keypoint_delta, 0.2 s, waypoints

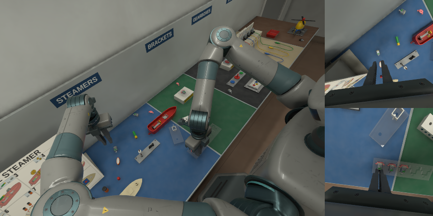R 96 765 346, 5 100 -5, 70 0 71, 5. L -330 648 370, 0 100 0, 95 0 30, 17. Base. Camera 786, -8 76 65, 99 11 0

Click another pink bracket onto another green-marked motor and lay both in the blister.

R501500500489501492507501509 L500501499499499501499499501 B500499500
